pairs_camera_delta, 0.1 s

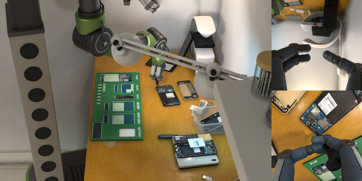R 98 -51 1794, -2 82 58, -43 51 -74, 0, tips 0 4 125, 12 -2 128, -12 3 128. L 95 -357 1783, 76 57 31, 8 -55 83, 24, tips 0 21 130, 12 -20 130, -12 -20 130. Base. Camera 1054, 0 -81 -58

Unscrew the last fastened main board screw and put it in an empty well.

R: position x=+0 y=+1 z=+0 thumb thumb_x=+0 thumb_y=+14 thumb_z=-13 index index_x=+0 index_y=-14 index_z=-10 middle middle_x=+0 middle_y=-12 middle_z=-8 | L: position x=+0 y=+0 z=+0 grip=+1 thumb thumb_x=+0 thumb_y=+0 thumb_z=+0 index index_x=+0 index_y=+0 index_z=+0 middle middle_x=+0 middle_y=+0 middle_z=+0 | base forward=+0 left=+0 turn_left=+0.0
